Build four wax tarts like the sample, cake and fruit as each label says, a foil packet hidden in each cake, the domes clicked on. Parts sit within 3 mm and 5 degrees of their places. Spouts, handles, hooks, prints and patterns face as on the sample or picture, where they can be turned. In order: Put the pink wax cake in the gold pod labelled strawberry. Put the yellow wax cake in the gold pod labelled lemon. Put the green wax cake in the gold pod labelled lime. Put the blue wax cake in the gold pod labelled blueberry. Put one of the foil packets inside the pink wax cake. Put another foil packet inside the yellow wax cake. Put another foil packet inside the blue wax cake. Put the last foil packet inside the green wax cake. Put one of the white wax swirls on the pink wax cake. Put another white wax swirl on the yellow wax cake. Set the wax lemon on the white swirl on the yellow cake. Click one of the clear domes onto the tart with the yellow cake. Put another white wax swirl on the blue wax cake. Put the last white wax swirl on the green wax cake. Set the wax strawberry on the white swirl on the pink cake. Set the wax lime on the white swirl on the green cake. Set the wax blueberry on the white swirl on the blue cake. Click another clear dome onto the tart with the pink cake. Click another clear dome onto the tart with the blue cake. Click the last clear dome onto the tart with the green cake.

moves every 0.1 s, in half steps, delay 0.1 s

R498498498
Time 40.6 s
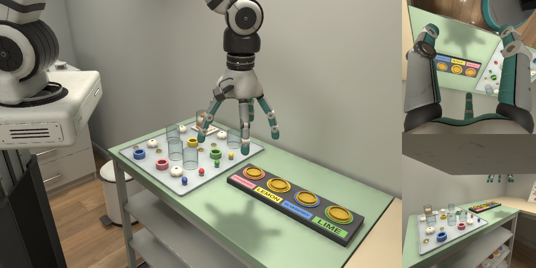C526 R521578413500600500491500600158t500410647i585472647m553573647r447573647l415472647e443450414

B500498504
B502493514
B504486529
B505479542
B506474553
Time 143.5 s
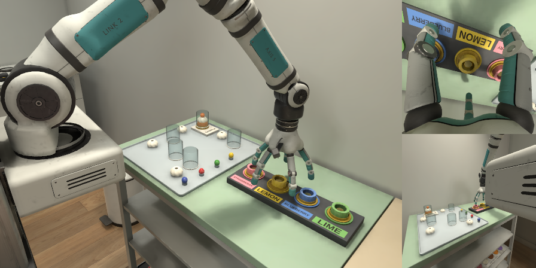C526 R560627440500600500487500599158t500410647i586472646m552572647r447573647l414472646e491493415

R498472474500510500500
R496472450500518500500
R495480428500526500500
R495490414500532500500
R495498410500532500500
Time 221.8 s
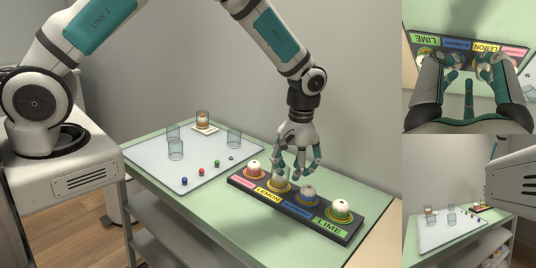C526 R558614427501600500503500600050t500467646i531490647m520526647r481527647l469490647e484484407

R411510553500498502500
R411510553502496502500
R411510551502496500500
R411512551
R411512553500498502500
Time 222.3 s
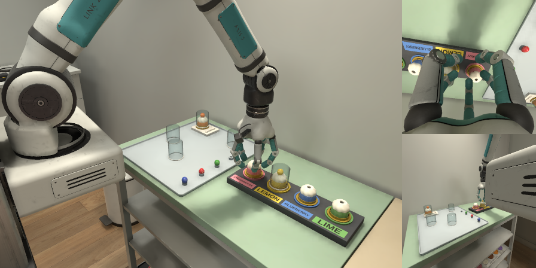C526 R534617442500600500501500600050t500467646i531490647m519526647r481527647l469490647e474477414

R411514553500496502500
R411516551
R413518551502496500500
R418522547
R426526543
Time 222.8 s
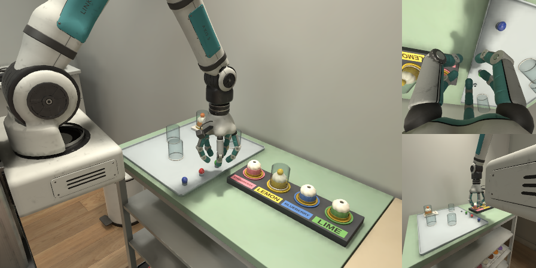C526 R510623457500600500497500600050t500467646i531490647m519526647r481527647l469490647e465475423

R444528531500498502500
R468528518
R488520506
R496508500502500500500
hold
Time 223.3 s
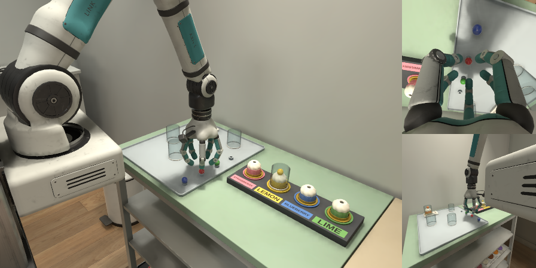C526 R502629462500600500497500600050t500467646i531490647m519526647r481527647l469490647e465477428

hold
hold
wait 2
R502498494
hold
hold
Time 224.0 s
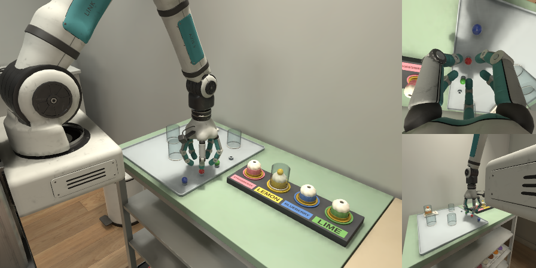C526 R502629462500600500497500600050t500467646i531490647m519526647r481527647l469490647e465477428

hold
R500504498t500503500i497501500m497497500r502497500l504501500
R500508498t500506500i495502500m496496500r503496500l506502500
R500508498t500509500m496496500r503496500
R500508498t500504501i495502500m497495500r503496500l506502500
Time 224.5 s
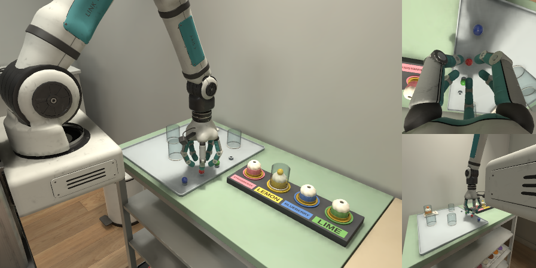C526 R502630462500600500496500600041t500472646i528491647m516523647r483524647l473491647e466478429

R500508496t500504500i495501500m497496500r503496500l505501500
R500508496t500503500i495501500r503496500
R500508498t500508497i491503496m494492496r506492496l510503496
R498508498t500501500i499501500m499499500r501499500l501500500
R498514498i500500501r500500501
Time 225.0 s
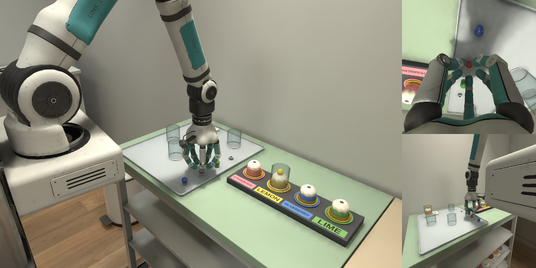C526 R502633462500600500497500600026t500479645i520493645m512517646r487517645l481494646e467480430

R500522498i502499502r499502502
R500522498
R500518496l499500500
R498510496
hold
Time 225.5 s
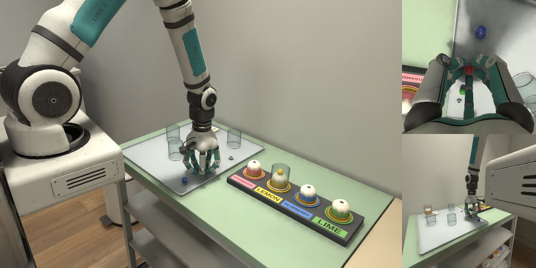C526 R502638462500600500496500600030t500477647i522493647m513518647r487519647l478493647e470483432

hold
R500498498
Rt500502500i498501500m499498500r501498500l502501500
Rt500505500i495502500m497495500r503495500l505502500
Ri495502500
Rt500505500i495502500m497495500r503495500l505502500
Rt500505500i494502500m496495500r504495500l506502500
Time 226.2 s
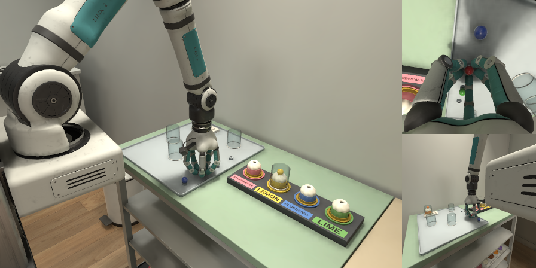C526 R502638462500600500496500600022t500481647i518494647m511515647r489516647l481494647e470483432

Rt500505500i494502500m496495500r504495500l506502500
Rt500503500i494502499m499499499r501499499l501500499
Rt500503498i495502496m496495496r503495496l505502496
R500498498t500505497i493502495m495493495r505493495l508502495
R502484498t500504497i495501496m496494496r505494496l507502496
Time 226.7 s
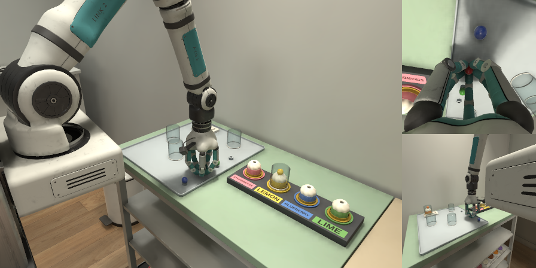C526 R502638462500600500496500600015t500484647i514496647m509512647r490513647l484495647e470483432

R506468496t500503498m497495497r504495497l506502497
R524456492
R546450490
R566452491m496496497
R578454489
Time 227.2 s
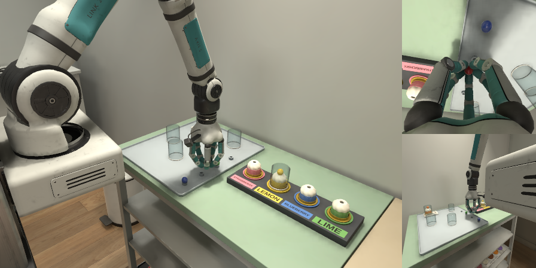C526 R509628461500600500496500600015t500484647i515495647m509512647r491512647l485495647e469479426

R584458487
R586462487
R586466485
R584470485t500504498i495502497
R574482487
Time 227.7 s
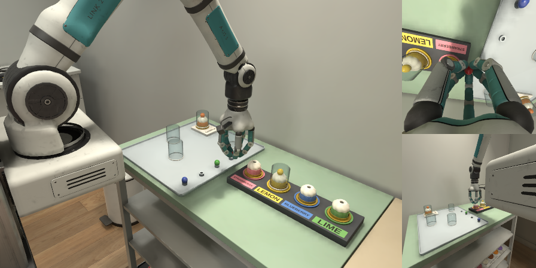C526 R533618457499600500497500600015t500484647i515495647m509512647r491512647l485495647e475481421

R560496491i494502497m496495497
R536508494
R516516496l506502497
R502512498r504494497
R500504498
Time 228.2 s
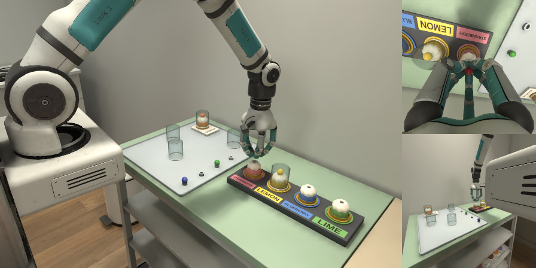C526 R544619456499600500496500600015t500484646i515495647m509512647r491512647l485495647e480485421

hold
hold
R498504500
R498510502
R498512500
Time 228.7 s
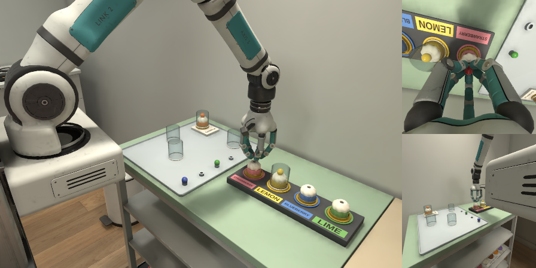C526 R544621456500600500496500600015t500484646i515495647m509512647r491512647l485495647e481486422

R498514498
R498514498
R500512498
hold
hold
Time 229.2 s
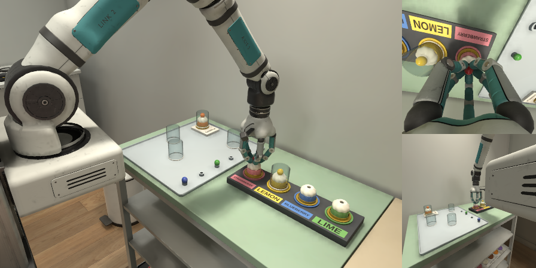C526 R544624456500600500496500600015t500484646i515495647m509512647r491512647l485495647e482488422

hold
Rt500502499i497501499m498497499r502497499l503501499
Rt500501500i499500500m500499500r500499500l501500500
Rt500499500i501500500m500501500r500501500l499500500
hold
Rt500499499i501500499m501501499r499501499l499500499
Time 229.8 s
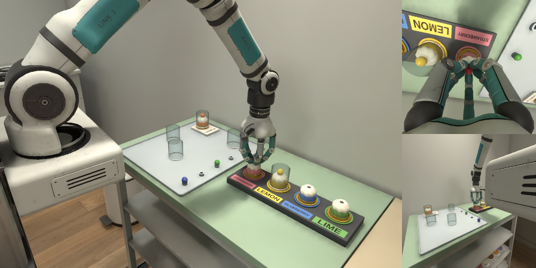C526 R544624456500600500497500600017t500483647i516495647m510513647r490513648l484495647e482488422

Rt500498499i501499499m501501499l499499499
Rt500495500i505498500m503504500r496504500l495498500
Rt500495500i506498500m504505500r496505500l495498500
Rm503505500
Rr499503500
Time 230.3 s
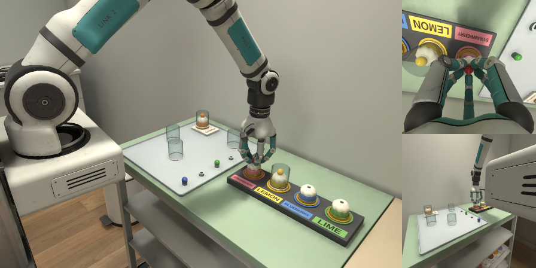C526 R544624456500600500497500600027t500478646i520493646m513517647r487517647l480493647e482488422

Ri501500500
hold
R500490498
R500472498
R492462504
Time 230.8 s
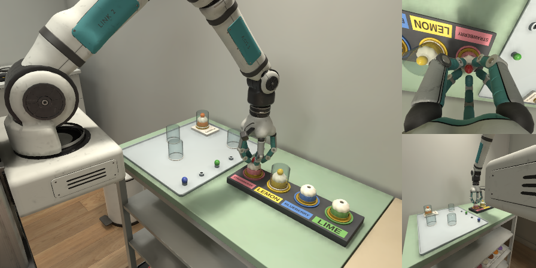C526 R544622456500600500496500600030t500477646i522493646m514519646r487519647l478493647e481486422

R478462510
R458478524
R436498539
R420512549
R415520551
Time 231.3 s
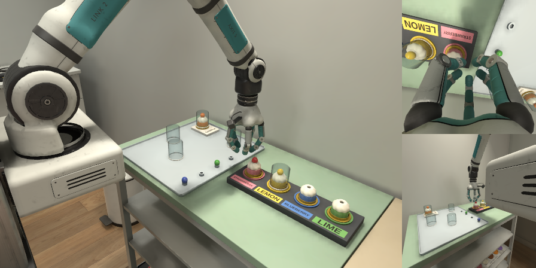C526 R531618465500600500497500600030t500477646i522493646m514519646r487519647l478493647e473481425

R424526547
R434534539
R452536526
R476532512
R492524502
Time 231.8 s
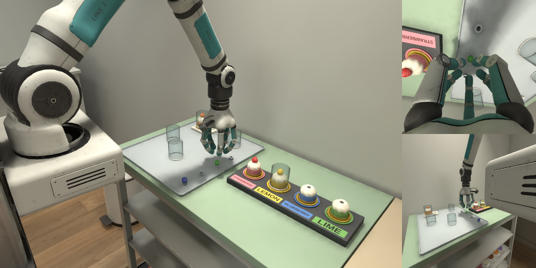C526 R516626474500600500496500600030t500477646i522493646m514519646r487519647l478493647e470483432

hold
hold
hold
hold
R500510498
R500522498
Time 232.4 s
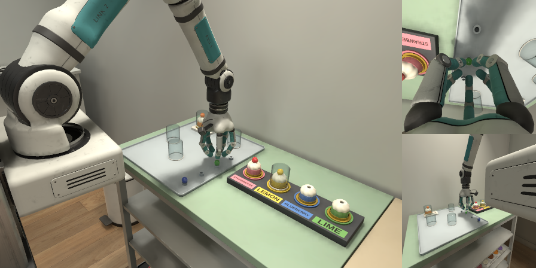C526 R516629474500600500497500600030t500477646i522493646m514519646r487519647l478493647e471485434

R500530498
R500534496
R500530496
R500520498
hold
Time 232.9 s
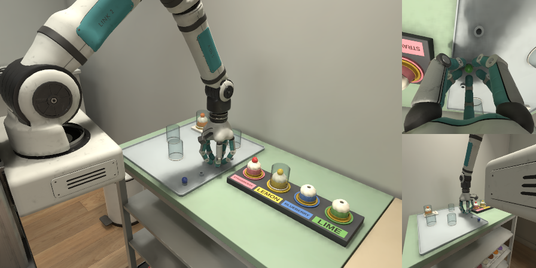C526 R516637474500600500496500600030t500477646i522493646m514519646r487519647l478493647e474489436

R498500498
hold
hold
Rt500501500i499500500m499499500r501498499l501501500
Rt500504500i496501500m497496500r503495499l505502500
hold
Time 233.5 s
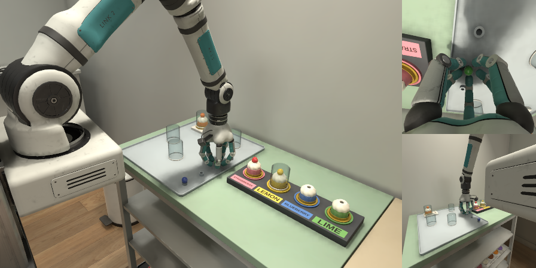C526 R515638474500600500496500600028t500478646i521493647m513518647r487518646l479493647e474490437

Rt500504500i495502500m497496500r503496500l505501500
Rt500504500i495502500m497496500r503496500l505502500
Rt500504500i495502500m497496500l505502500
Rt500504500i495502500m497496500r503496500l505502500
Rt500499501i495502500m497495500r500500499l500500499
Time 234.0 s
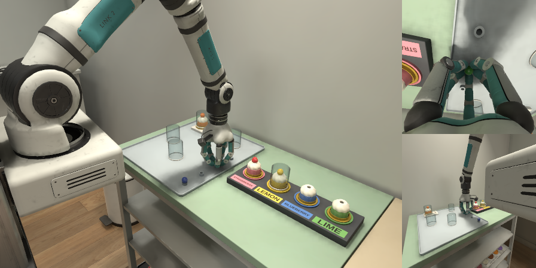C526 R516638474500600500496500600016t500484647i515495647m510513647r491513647l485495648e474490437

Rt500502498i495501497m497496497r503496497l506502496
Rt500504497i493502495m496494495r504494495l508502495
R500496498t500504498i496501497m498497497r503496498l507502497
R502480496t500503499
R504460494
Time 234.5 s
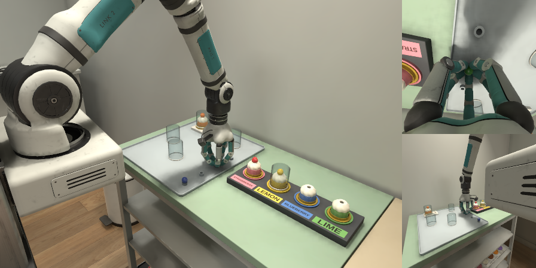C526 R516637474500600500496500600015t500484646i515495647m509512647r491513646l485495647e474489436

R514440484m497497498
R526430472i496502497
R544432458
R559442445
R569456437
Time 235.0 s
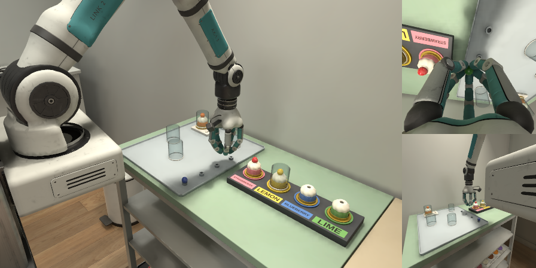C526 R523621467500600500496500600015t500484646i515495646m509513647r491513647l485495647e471481428

R573466435
R575474433
R575480431
R575486431
R575488431
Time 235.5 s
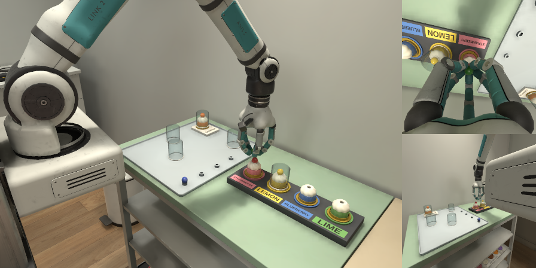C526 R546614448499600500496500600015t500484646i515495646m509513647r491513647l485495647e478481416

R575490431
R577492431
R577494431
R575496431i496500499r502496498
R575498431
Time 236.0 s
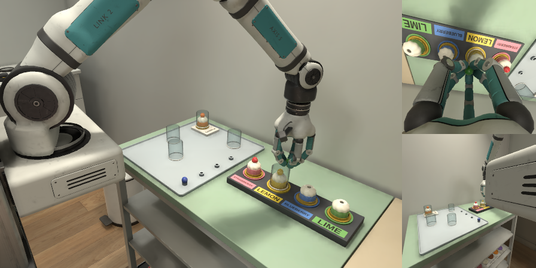C526 R565612431499600500496500600015t500484646i515495646m509513647r491513647l485495647e486486409

R575498431
R575502433
R575508435
R567516439
R555522449
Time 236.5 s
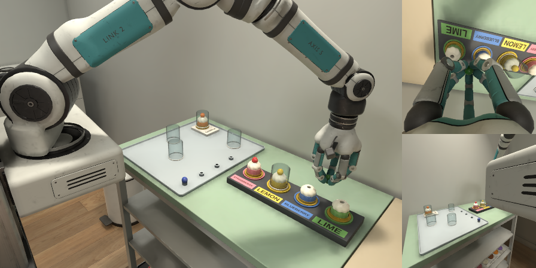C526 R587614411499600500496500600015t500484646i515495647m509512647r491513646l485495647e500501400

R534526466i495501498m497496498
R514526484
R502516496
hold
R498496502500500498500
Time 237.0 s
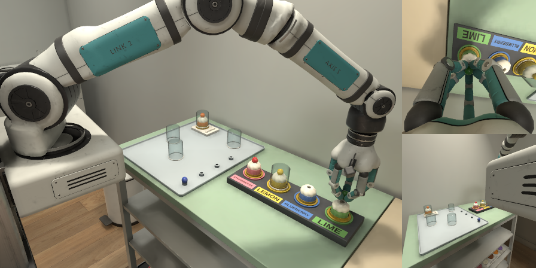C526 R592620406499600500496500600015t500484646i515495647m509512647r491513647l485495647e503508398

hold
R498498500
R498504500
R498510500
R498514502
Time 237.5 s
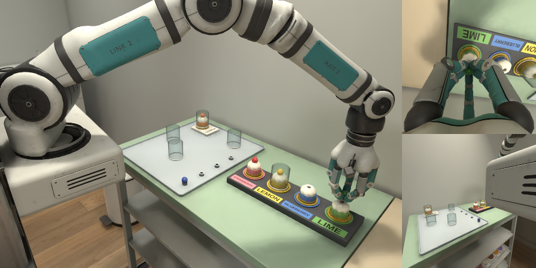C526 R593621406500600500496500600015t500484646i515495647m509512647r491513647l485495647e504508398

R498514500
R498512500
R498510500
hold
R498500500
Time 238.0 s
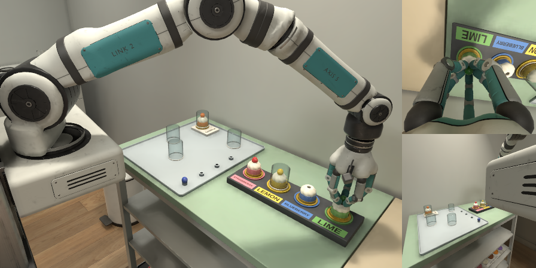C526 R593624406500600500496500600015t500484646i515495647m509512647r491513647l485495647e505510398

hold
hold
Rt500502499i497501498m498498498r501497499l504502498
Rt500501499i499500499m499499499r500499499l501501499
Rt500499500i501500500m500501500r500501500l499500500
hold
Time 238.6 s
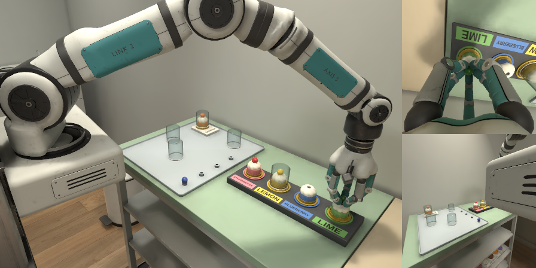C526 R593624406500600500496500600016t500484646i515495647m509513647r491513647l485495647e505510398

Rt500499500i501500500m501501500r499501500
Rt500499500i501499500m501501500r499501500l499499500
Rt500497500i503499500m502503500r498503500l497499500
Rt500494500i506498500m504505500r497505500l493498500
Rt500496500r497504500l495498500
Rt500497500
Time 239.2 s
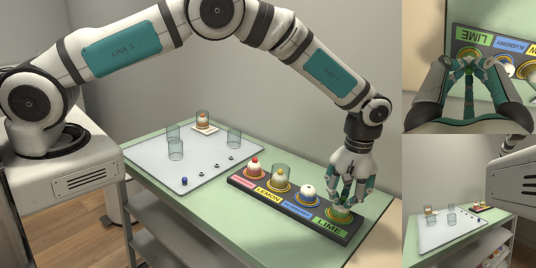C526 R593624406500600500496500600027t500478646i520493647m513517647r488517646l479493647e505510398

hold
hold
R498494500l500500499
R498478500
R494462500
R476458508
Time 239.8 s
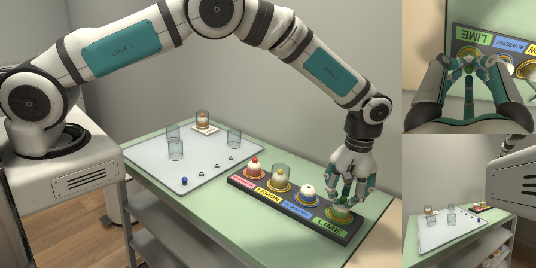C526 R593621406500600500496500600030t500477646i522493647m514519647r487518647l478493646e503508398

R454466518
R428482529
R408496537
R400502541
R398504541
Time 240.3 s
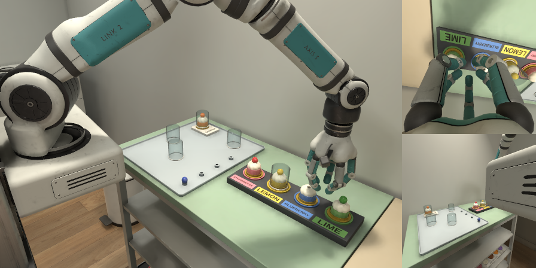C526 R575616414501600500496500600030t500477646i522493647m514519647r487518647l478493646e492491402

R398504541
R398504539
R398504539
R400504541
R400504541
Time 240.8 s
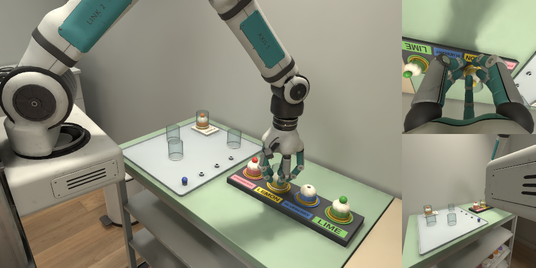C526 R548618425501600500496500600030t500477646i522493647m514519647r487518647l478493646e479479407

R400506539
R400506539
R400506539
R398506539
R400508539
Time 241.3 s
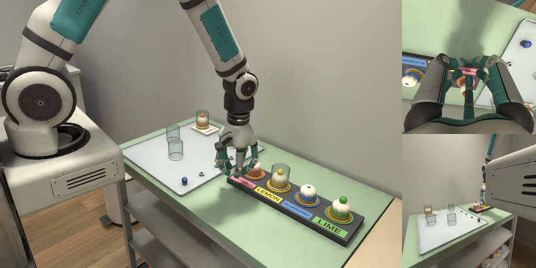C526 R520620436501600500497500600030t500477646i522493647m514519647r487518647l478493646e467472412

R402512539
R402514539
R408518535
R420522529
R448526519
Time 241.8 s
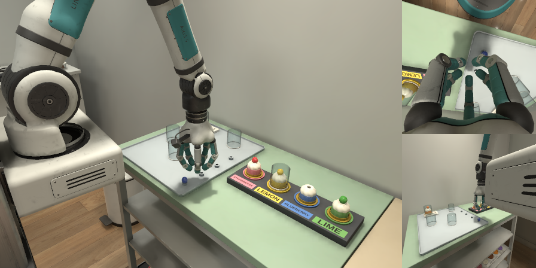C526 R494624447501600500496500600030t500477646i522493647m514519647r487518647l478493646e458470420

R474524508
R490514502
R496504498
hold
hold
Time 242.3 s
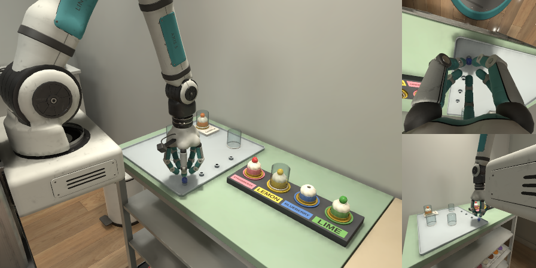C526 R488629449500600500496500600030t500477646i522493647m514519647r487518647l478493646e459472423

hold
hold
hold
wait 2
R500510498
R500522498
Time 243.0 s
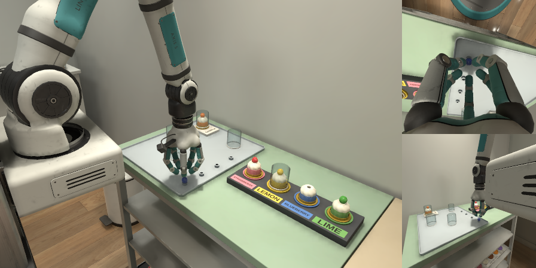C526 R488630449500600500496500600030t500477646i522493647m514519647r487518647l478493646e460473423

R500530498
R500534498
R500530498
R498520498
R498508496
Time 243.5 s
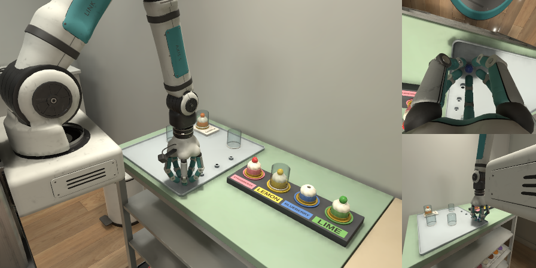C526 R488637450500600500496500600030t500477646i522493647m514519647r487518647l478493646e465477428

hold
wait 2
Rt500501500i498501500m498498500r501499500l501501500
Rt500504500i494502500m497496500r503496500l504502500
Rm497496500
Rt500504500i494502499m496495499r503496500l504501500
